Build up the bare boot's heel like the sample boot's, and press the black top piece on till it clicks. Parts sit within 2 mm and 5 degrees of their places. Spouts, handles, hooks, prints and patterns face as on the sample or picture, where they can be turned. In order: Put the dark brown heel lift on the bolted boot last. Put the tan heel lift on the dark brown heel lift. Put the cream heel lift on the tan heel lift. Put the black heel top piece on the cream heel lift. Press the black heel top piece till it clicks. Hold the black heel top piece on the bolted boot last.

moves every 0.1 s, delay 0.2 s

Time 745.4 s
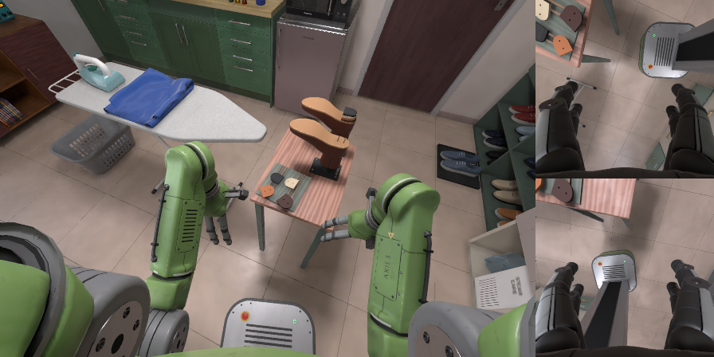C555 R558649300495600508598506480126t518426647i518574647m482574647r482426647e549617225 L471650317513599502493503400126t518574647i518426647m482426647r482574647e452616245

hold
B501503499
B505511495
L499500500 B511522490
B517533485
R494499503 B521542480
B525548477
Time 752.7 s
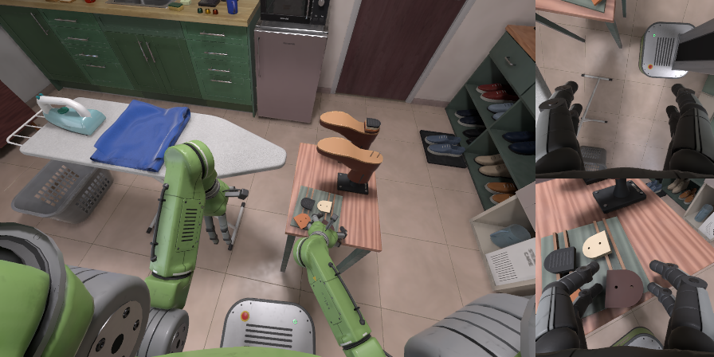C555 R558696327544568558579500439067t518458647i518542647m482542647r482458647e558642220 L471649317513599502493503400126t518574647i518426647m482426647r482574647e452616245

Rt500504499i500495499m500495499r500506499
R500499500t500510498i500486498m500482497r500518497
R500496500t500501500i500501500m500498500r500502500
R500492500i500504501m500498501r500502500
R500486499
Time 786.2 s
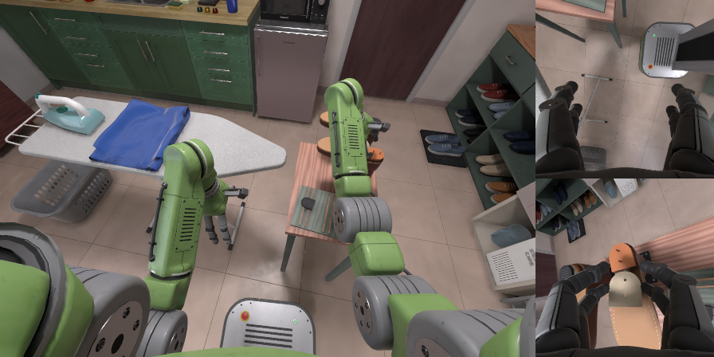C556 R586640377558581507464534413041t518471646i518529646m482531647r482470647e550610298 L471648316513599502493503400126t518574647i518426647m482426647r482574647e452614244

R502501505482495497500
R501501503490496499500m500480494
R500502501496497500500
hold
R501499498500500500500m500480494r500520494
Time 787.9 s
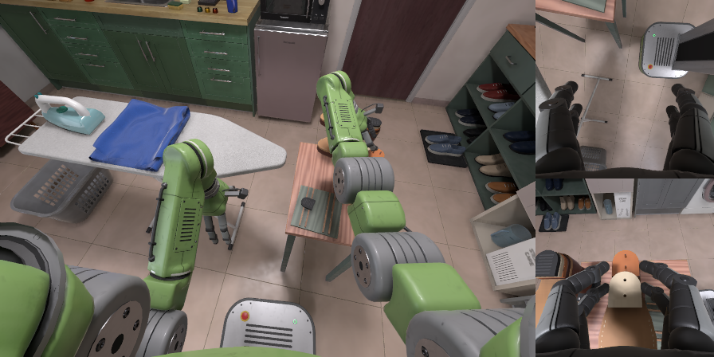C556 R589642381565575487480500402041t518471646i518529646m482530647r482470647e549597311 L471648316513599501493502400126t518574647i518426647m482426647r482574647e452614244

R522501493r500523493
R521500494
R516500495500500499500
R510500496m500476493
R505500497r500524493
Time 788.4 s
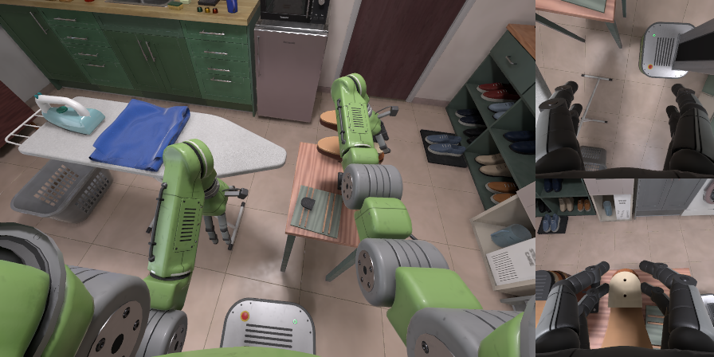C556 R599642378565575487480500402041t518471646i518529646m482530647r482470647e554600309 L471648316513599502493503400126t518574647i518426647m482426647r482574647e452614244

R501501498
R500502498
R500502499
R500502499m500475493
R500503499r500525492
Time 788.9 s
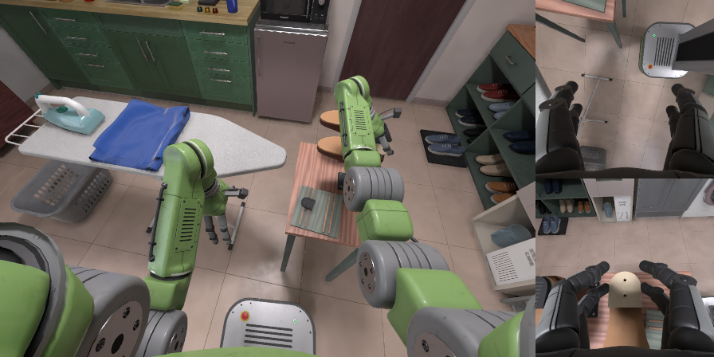C556 R601643377566574487480501402041t518471646i518529646m482530647r482470647e555601308 L471648316513599502493503400126t518574647i518426647m482426647r482574647e452614244

R500504499m500475492
R500503499
R500502498
Rm500474492
Rr500526492
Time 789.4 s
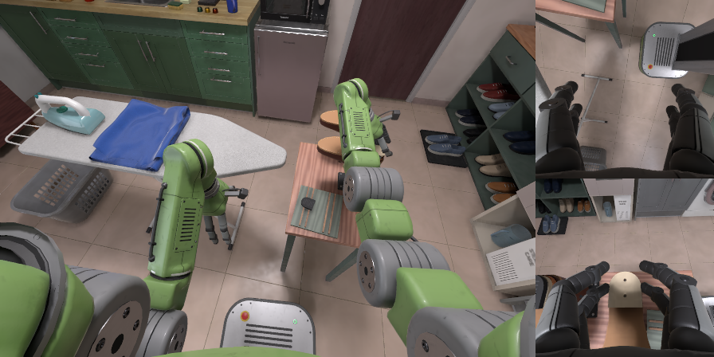C556 R601645378566574487480500402041t518471646i518529646m482530647r482470646e555601309 L471648316513599502493503400126t518574647i518426647m482426647r482574647e452614244

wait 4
R501499498m500473491r500527492
hold
hold
R501501498
R501502498
R501503498m500472491r500528492
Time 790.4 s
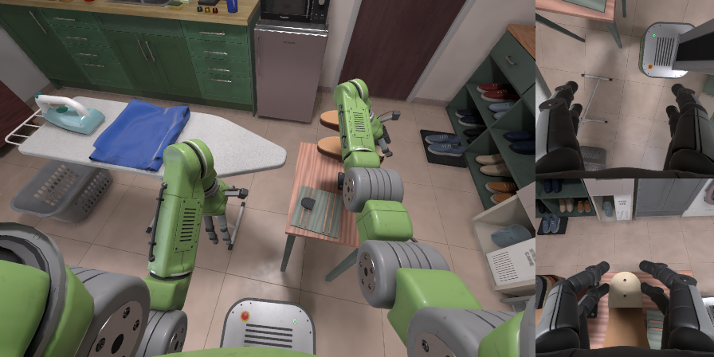C556 R601646377566574487480501402041t518471646i518529646m482530647r482470647e555602308 L471648316513599501493502400126t518574647i518426647m482426647r482574647e452614244

R501504498
hold
hold
Rr500529491
Rm500472491
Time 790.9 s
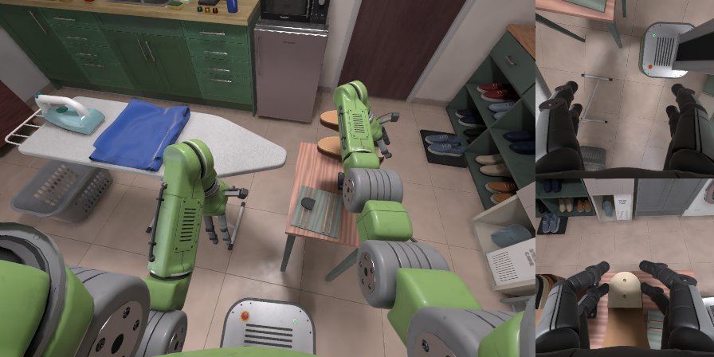C556 R601647377566574487480501402041t518471646i518529646m482530646r482470647e555602308 L471648316513599501493503400126t518574647i518426647m482426647r482574647e452614244

Rt500496500i500504500m500475492r500526492
Rt500491500i500509500m500481494r500520494
Rt500486500i500514500m500488496r500513496
Rt500488500i500512500m500491497r500510497
Ri500508500m500494497r500507497
Rm500496498r500505498
Rm500499499r500503499
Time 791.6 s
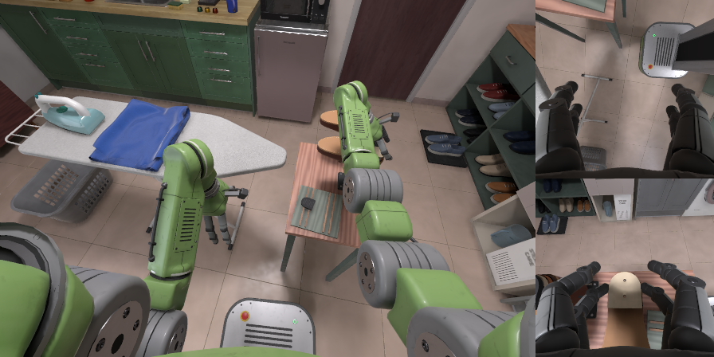C556 R601647377566574487480501402068t518457646i518541646m482530646r482469646e555602308 L471648316513599501493502400126t518574647i518426647m482426647r482574647e452614244

Rm500501500r500501499
Rm500504501r500499500
Rm500506501r500497500
Rm500508501r500495501
Rm500509501r500493501
Rm500507501r500492501
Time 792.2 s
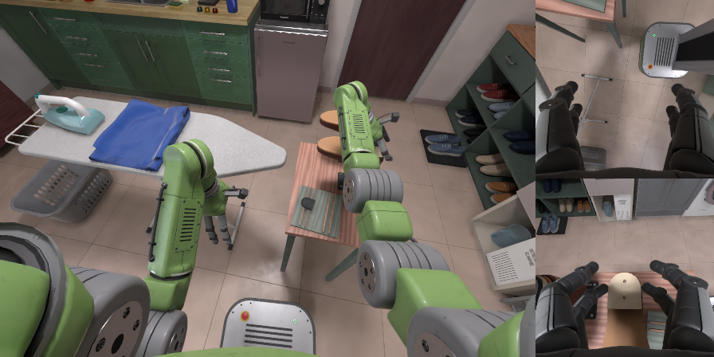C556 R602647377566574487480501402072t518456646i518544646m482535646r482466645e555602308 L471648316513599502493503400126t518574647i518426647m482426647r482574647e452614244

Rm500505500r500493500
R499499499501500500500r500495500
R499498499502500500500
R500497498505500500500
R499493497510501500500
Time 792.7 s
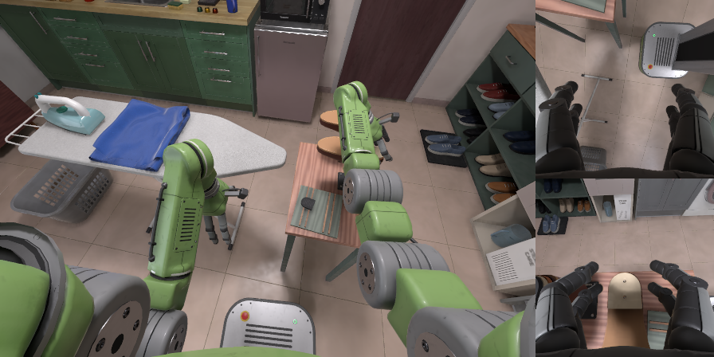C556 R601647377566574488480501402072t518456646i518544646m482544646r482457646e555603308 L471648316513599501493502400126t518574647i518426647m482426647r482574647e452614244

R497489495515502500500
R492489490520505502500
R488491485523508505500
R483496482524511508500
R479502480523514510500
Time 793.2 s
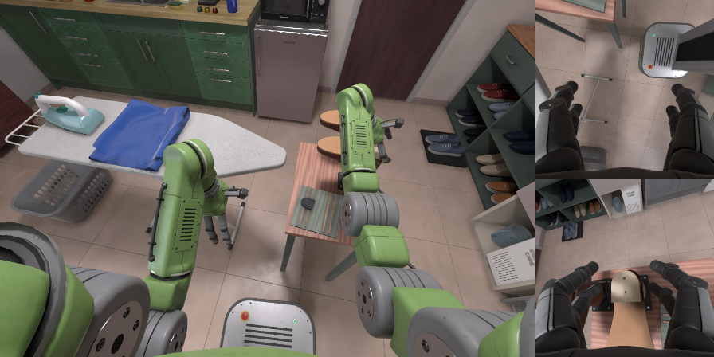C556 R599643375564577505474527407072t518456646i518544646m482544646r482456646e555611299 L471648316513599501493502400126t518574647i518426647m482426647r482574647e452614244

R477508480520515513500
R475513480517516515500
R473516481514518516500
R472519481512519517500e497510481
R471520482509520517500e498508483
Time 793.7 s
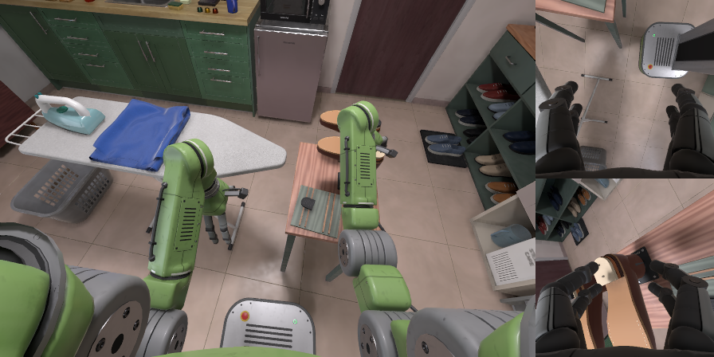C556 R586647365549584521444550434072t518456646i518544646m482544646r482456646e553622282 L471648317513599501493502400126t518574647i518426647m482426647r482574647e452614245

R470521483507520518500e498505486
R471523485505521518500
R471525486503521518500
R471524487501521517500
R470524488500522517500
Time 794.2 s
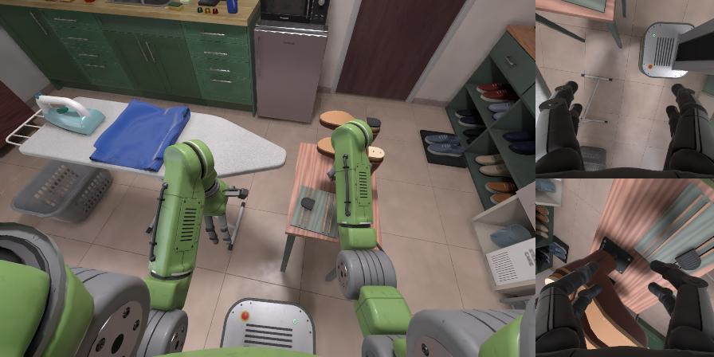C555 R570659357529594520411534470072t518456646i518544646m482544646r482456646e551626272 L471648317513599501493502400126t518574647i518426647m482426647r482574647e452615245

R471524490498522516500
R471526491496522515500
R472526493494522514500
R472526494491522513500
R474526496488521511500
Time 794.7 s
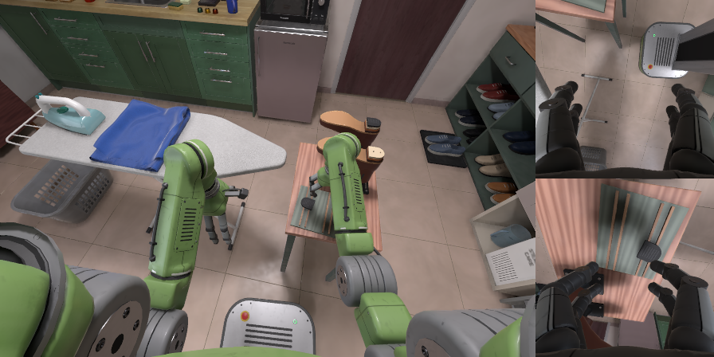C555 R553673351507599510401506510072t518456646i518544646m482544646r482456646e550626269 L471648317513599502493503400126t518574647i518426647m482426647r482574647e452615245

R477526498486519508500
R483523499486514505500
R489518500488509503500
R495511500492505502500
R498505499495502501500
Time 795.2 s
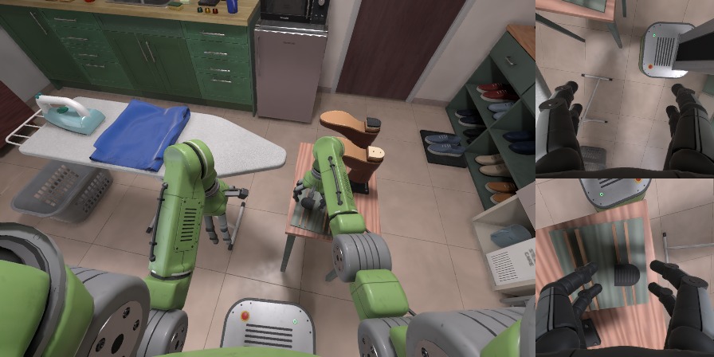C556 R541687349492599486409498542072t518456646i518544646m482544646r482456646e549622280 L471648317513599502493503400126t518574647i518426647m482426647r482574647e452615245

R500501499
hold
hold
hold
hold
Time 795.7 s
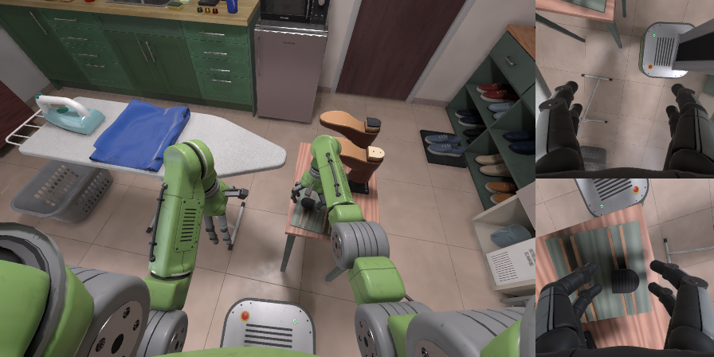C556 R540689349490597480411500545072t518456646i518544646m482544646r482456646e549619285 L471648316513599502493503400126t518574647i518426647m482426647r482574647e452615244

hold
R500500499
R500500500
R500500500
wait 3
R500503499t500502500i500497500m500497500r500503500
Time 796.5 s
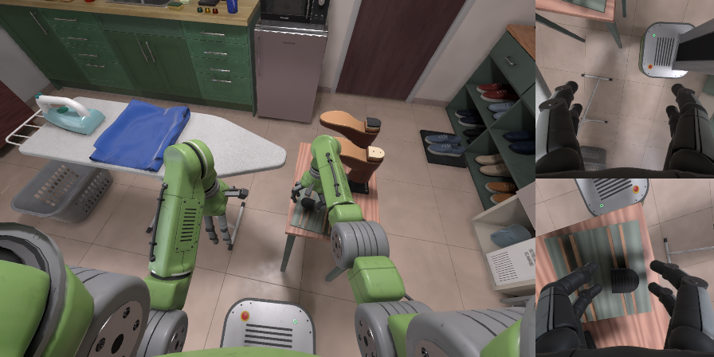C556 R540690350490597480411500545072t518456646i518544646m482544646r482456646e549619286 L471648316513599502493503400126t518574647i518426647m482426647r482574647e452615244

R500507499t500509499i500488499m500487499r500513499
R500511499t500503500i500497500m500496500r500504500
R500513499t500510500i500487499m500487499r500513499
R500513499t500497501i500504501m500505501r500495501
R500509499500499500500
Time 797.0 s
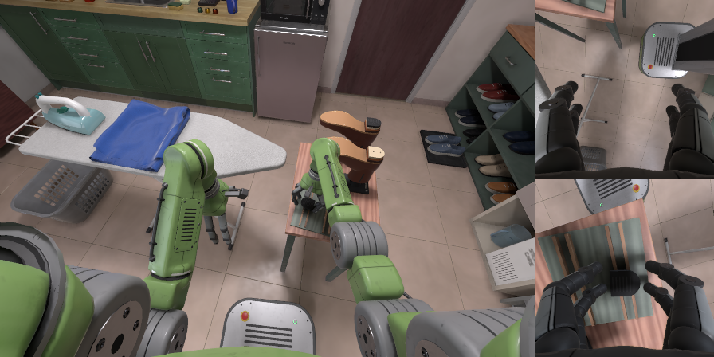C556 R540694350490597480411500545060t518461646i518537646m482537646r482463646e549620286 L471648317513599502493503400126t518574647i518426647m482426647r482574647e452615245

R500504499
Rt500498500i500504500
hold
hold
Rt500503500i500497500m500497500r500503500
Rt500505500i500495500m500495500r500505500
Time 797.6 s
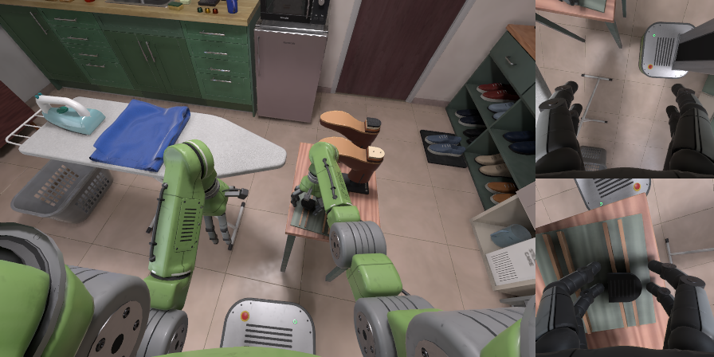C556 R540697350490597480410500544066t518459647i518541647m482541647r482459647e549622287 L471648316513599502493503400126t518574647i518426647m482426647r482574647e452615244

Rt500505500
Rt500505500i500495500m500495500r500505500
Rt500505500i500495500m500495500r500505500
Rt500501500i500499500m500499500r500501500
Rt500508498i500489498m500489498r500511498
Rt500502500i500497500m500497500r500503500
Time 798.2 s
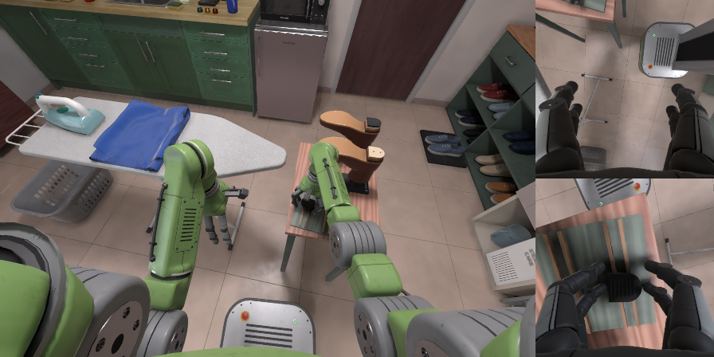C556 R540697350490597480410500544053t518466647i518535647m482535647r482465647e549622286 L471648316513599502493503400126t518574647i518426647m482426647r482574647e452615244

Rt500506499i500491498m500491498r500509498
Rt500498501i500502501m500499500r500501500
R500499499m500498500r500502500
R500496499i500504501
R500492499t500499500m500497500
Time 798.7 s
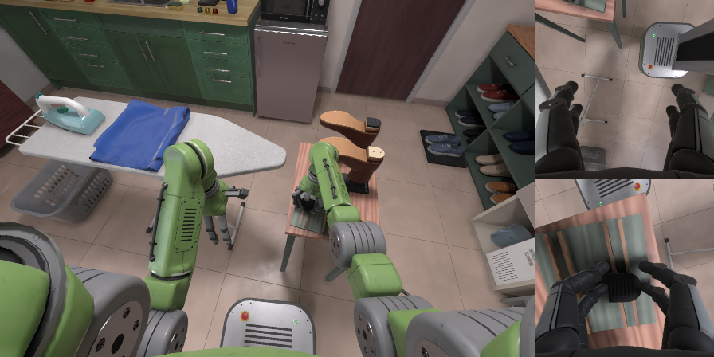C556 R540697350490597480410500544040t518471646i518527646m482533647r482468647e549622286 L471648316513599502493503400126t518574647i518426647m482426647r482574647e452615244

R500485499r500503500
R500479499
R500476499m500496499r500504499
R500477499
R500483498500500500500r500504499
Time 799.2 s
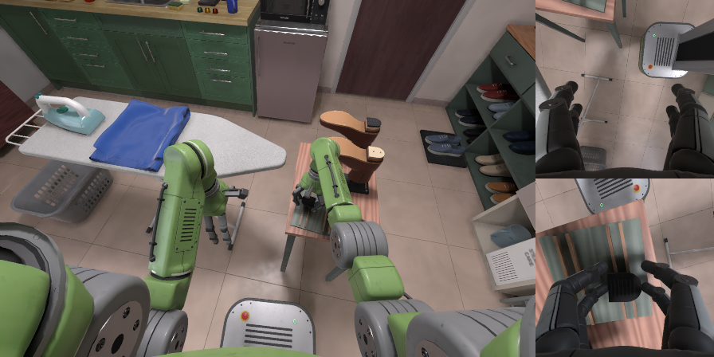C556 R540691350490597480410500544046t518469647i518531647m482533647r482467647e549620286 L471648316513599501493502400126t518574647i518426647m482426647r482574647e452615244

R500489499m500496499r500505499
Rm500495499
hold
hold
R500499499r500506499
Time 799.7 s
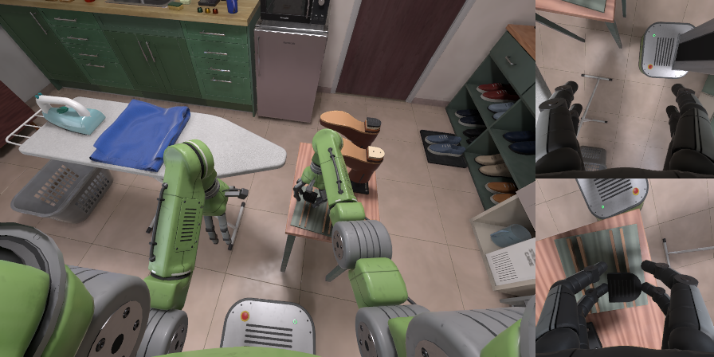C556 R539683350490598480410500544046t518469647i518531647m482533647r482467647e549617285 L471648317513599502493503400126t518574647i518426647m482426647r482574647e452615245

Rm500494499
R500496498500501500500
R502492498500503500500
R506487497500509500500
R510484496500516500500m500493499r500507499
R514481496500522500500e508496491
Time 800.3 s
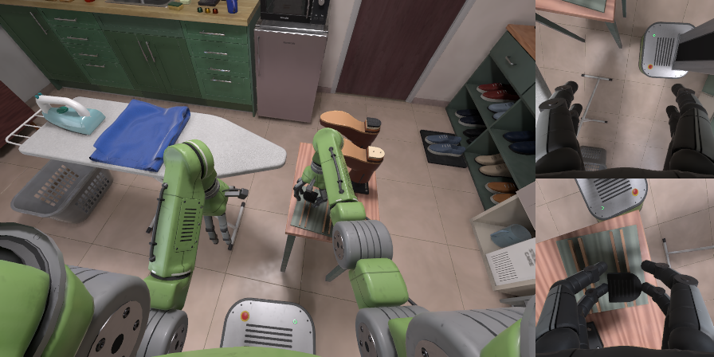C556 R540682349490597480411500546046t518469647i518531647m482532647r482468647e549616285 L471648316513599502493503400126t518574647i518426647m482426647r482574647e452615244

R517480496500527500500
R519481497500530500500
R520482498500531500500
R520483499500531500500m500492499r500508499
R520483500500531500500
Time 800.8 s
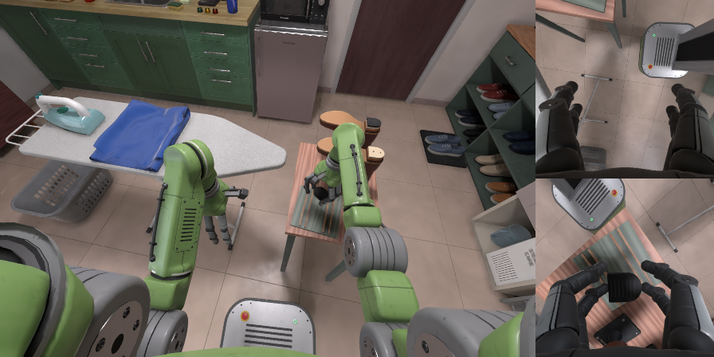C556 R547672348482598487439500579046t518469647i518531647m482532647r482468647e554613279 L471648317513599501493502400126t518574647i518426647m482426647r482574647e452615245

R520484501500531501500
R520485502500530500500
R520485503500530500500
R521485505500531500500r500509499
R521485506500531500500m500491499e506500498
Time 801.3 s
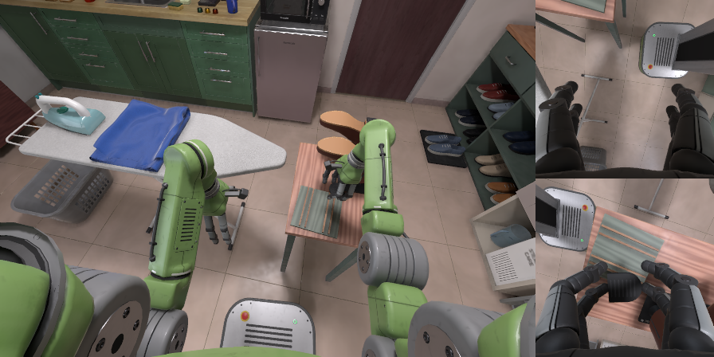C555 R558664349478597499494499600046t518469647i518531647m482532647r482468647e558609274 L471648317513599501493502400126t518574647i518426647m482426647r482574647e452615245

R520485506500531500500e505502499
R521486507500531500500e505502500
R521486508500531499500r500509498e505500502
R521486510500531499500e504497504
R521486510500531500500e504494505
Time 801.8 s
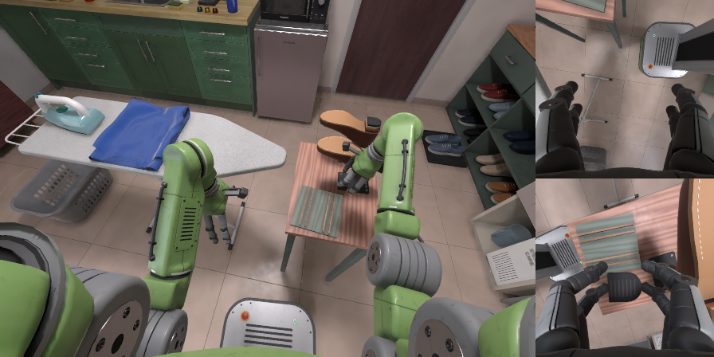C555 R570655353480597512551500586046t518469647i518531647m482532647r482468647e561607273 L471647317513599502493503400126t518574647i518426647m482426647r482574647e452614245

R521487511501531500500m500490498e505493506
R521488512501531499500r500509498e504492508
R521488514500530499500e505492511
R521488515500530500500
R521488516501530500500
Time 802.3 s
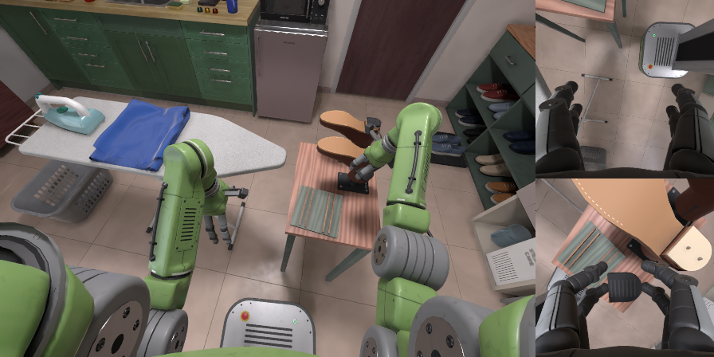C555 R582649360491597521591499543047t518469647i518531647m482532647r482468647e564604275 L471648317513599502493503400126t518574647i518426647m482426647r482574647e452615245

R521490516500529499500m500489498r500510498
R518492515500525499500
R514495512501519499500
R508499507501512499500
R504501503500507500500m500489497
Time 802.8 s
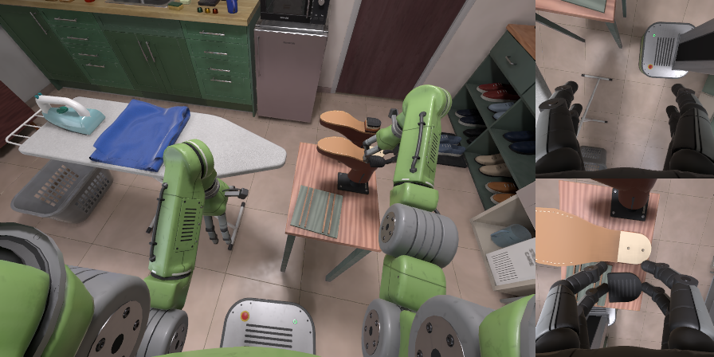C556 R594644369503598522599499490047t518469647i518531647m482532647r482468647e567598284 L471648317513599502493503400126t518574647i518426647m482426647r482574647e452615245

hold
Rr500510497
R499500499m500489497
hold
Rr500511498
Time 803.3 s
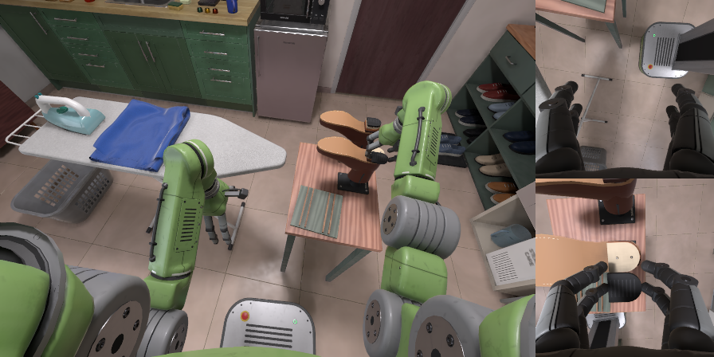C556 R597644371506598521597499477047t518469647i518531647m482532646r482468647e568597286 L471648316513599502493503400126t518574647i518426647m482426647r482574647e452615245

Rm500489498
Rr500512498
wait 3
Rr500512498
Rr500513498
R499498498
hold
R499499499
Rm500488499
R500499501
R501499504m500487498r500513498
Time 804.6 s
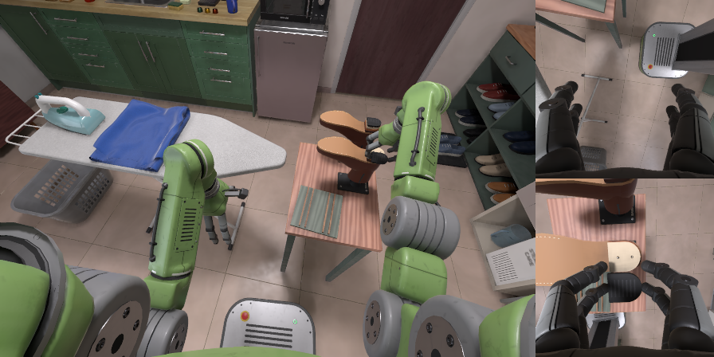C556 R597644371506598521597499478047t518469647i518531647m482532646r482468647e568597286 L471648316513599502493503400126t518574647i518426647m482426647r482574647e452615245

R502500508501500499500
R502500513
R503501516
R503500517
R502499514m500486497
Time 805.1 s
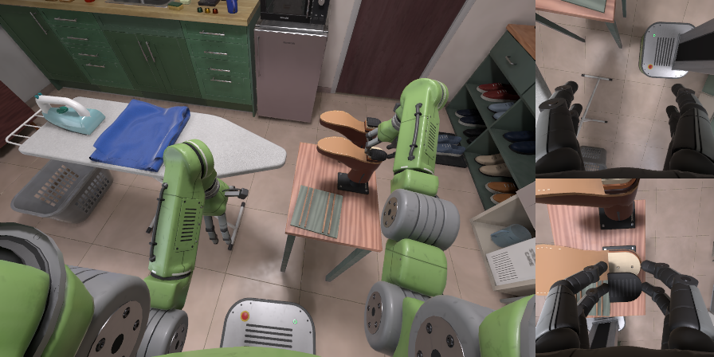C556 R598644376507597522597498478047t518469647i518531647m482532647r482469647e569596289 L471648317513599502493503400126t518574647i518426647m482426647r482574647e452615245

R502499510
R501500505
R500501501m500486496
R499501499r500513497
R499501499
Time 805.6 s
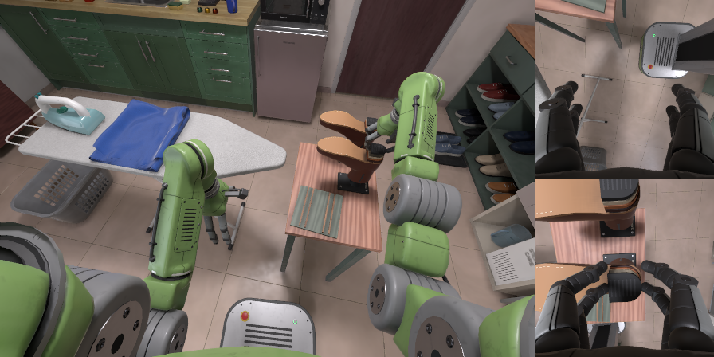C556 R599645382507597522597498478047t518469647i518531647m482532647r482468647e570593296 L471648316513599502493503400126t518574647i518426647m482426647r482574647e452615244

R499502499
R499503499
R499503499m500486497
R500502499
R500501499
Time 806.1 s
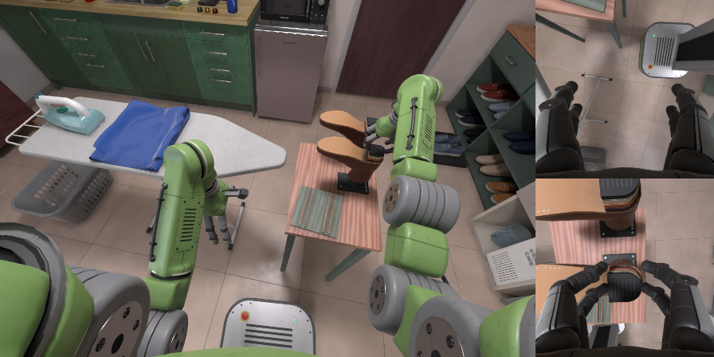C556 R599646382507597522597498478047t518469647i518531647m482531646r482468647e570594296 L471648316513599502493503400126t518574647i518426647m482426647r482574647e452615244

hold
Rr500514496
hold
hold
Rt500494500i500506500m500492498r500508498
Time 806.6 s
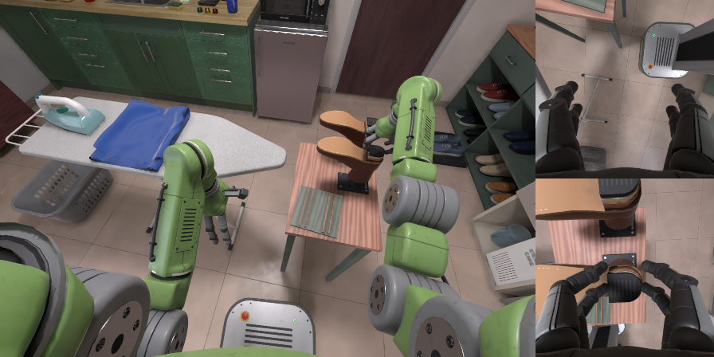C556 R599647382507597522597498478047t518469647i518531647m482532646r482468647e570594296 L471648316513599502493503400126t518574647i518426647m482426647r482574647e452615245

Rt500491500i500509500m500497499r500503499
Rm500499499r500502499
Rm500500499r500501499
Rm500501499r500499499
Rm500502500r500498500
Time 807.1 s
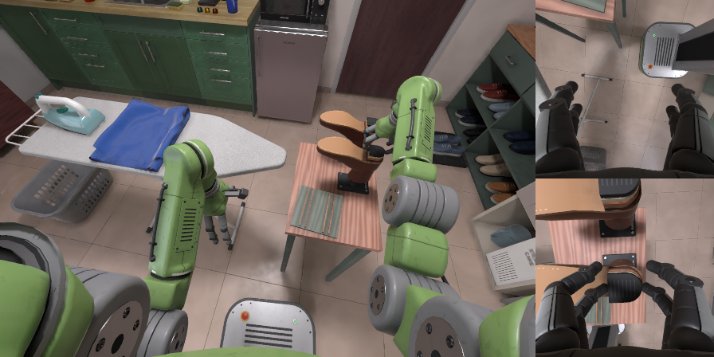C556 R599647382507597522597498478062t518461647i518539647m482533646r482467646e570594296 L471648316513599502493503400126t518574647i518426647m482426647r482574647e452615244

Ri500501500m500503500r500497500
Rm500505501r500496501
Rm500505501r500495501
Rm500504501r500495501
R499498498
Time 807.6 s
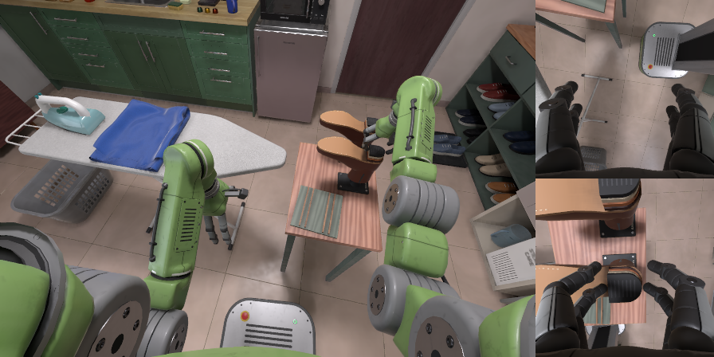C556 R599647382507597522597498478064t518460647i518540647m482537646r482464646e570594296 L471648316513599502493503400126t518574647i518426647m482426647r482574647e452615244

R499495498
R500493499m500501500
R500491499
R500491498
R500493498
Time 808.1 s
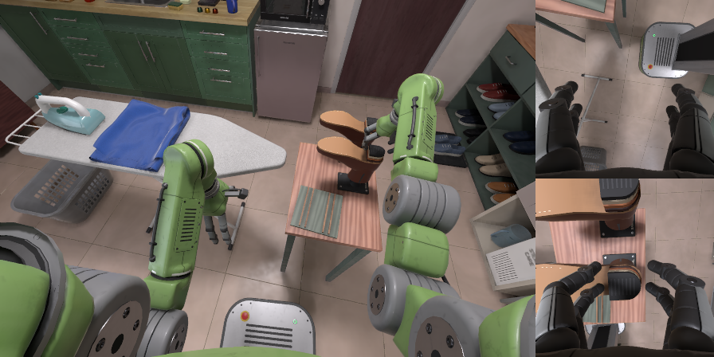C556 R599645382507597522597498478064t518460647i518540647m482540647r482460647e570593296 L471648316513599502493503400126t518574647i518426647m482426647r482574647e452615244

R500496499
R500498499
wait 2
Rt500506500i500494500m500494500r500506500
Rt500511500i500489500m500489500r500511500
Rt500512500i500488500m500488500r500512500
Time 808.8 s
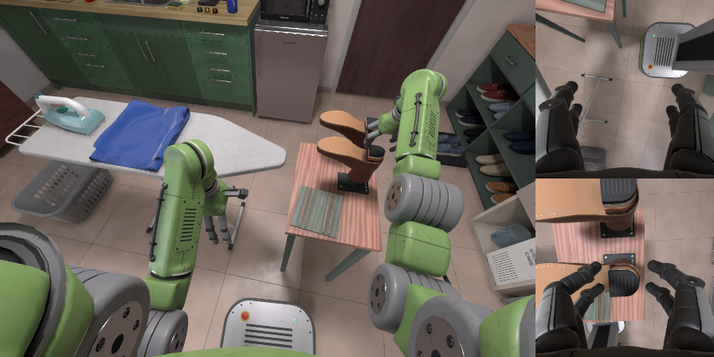C556 R599643382507597522597498478064t518460647i518540647m482540647r482460647e570592296 L471648316513599502493503400126t518574647i518426647m482426647r482574647e452615244

Rt500512500i500488500m500488500r500512500
Rt500512500i500487500m500487500r500513500
Rt500512500i500487500m500487500r500513500
Rt500504499i500494499m500494499r500505499
Rt500512495i500482493m500482493r500518493
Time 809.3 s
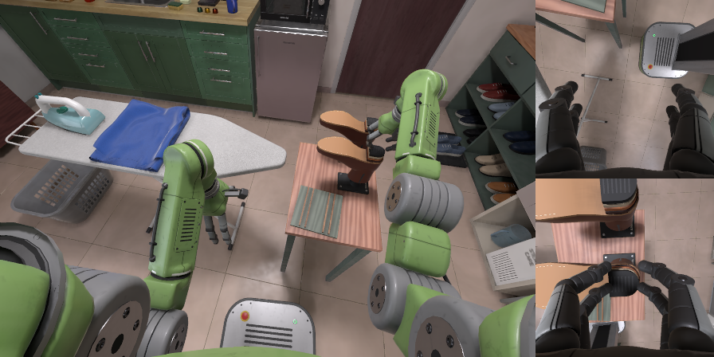C556 R599643382507597522597498478033t518476647i518525647m482525647r482475647e570592296 L471648316513599502493503400126t518574647i518426647m482426647r482574647e452615244

Rt500503500i500497500m500497500r500504500
Rt500508498i500488496m500488496r500512496
Rt500496502i500505503m500505503r500495503
Rt500497502r500496502
R499500499t500496502
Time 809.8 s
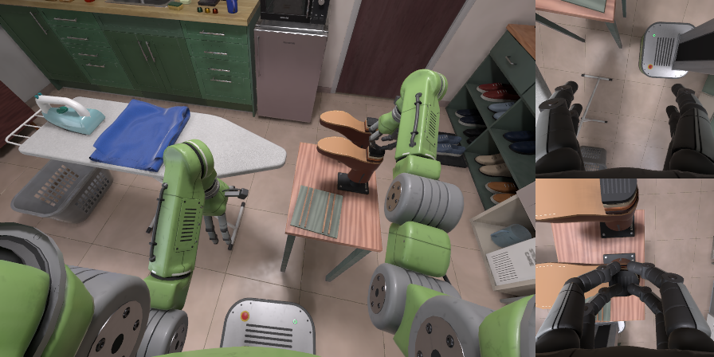C556 R599643382507597522597498478008t518488645i518511645m482511645r482489645e570592296 L471648316513599502493503400126t518574647i518426647m482426647r482574647e452615244

R499501499
R499504498
R499506498
R500508499
R500513499
